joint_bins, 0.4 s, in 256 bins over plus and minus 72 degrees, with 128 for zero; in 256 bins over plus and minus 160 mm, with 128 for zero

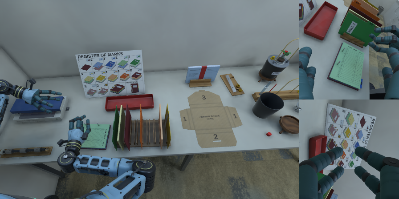R joints 39 36 -84 128 -34 -82 70, 473 -43 203, 97 12 -21, 18 26 95, 17, tips 18 -17 131, 19 17 131, -19 17 131, -19 -17 131. L joints 42 21 -12 75 -94 97 -127, 553 118 240, -1 -87 -49, -87 -24 43, 112, tips 19 66 131, 19 -66 131, -19 -66 131, -19 66 131. Torso joints 740. Base. Camera 106 -427 909, 58 6 -81, 6 -100 -3

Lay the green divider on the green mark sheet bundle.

152 140 139 124 176 149 97 40 128 128 128 128 128 128 128 128 128 128 128 128 128 128 128 128 128 128 128 255 128 128 128 128 128 128 128 128 128 128 128 128 128 128 128 128
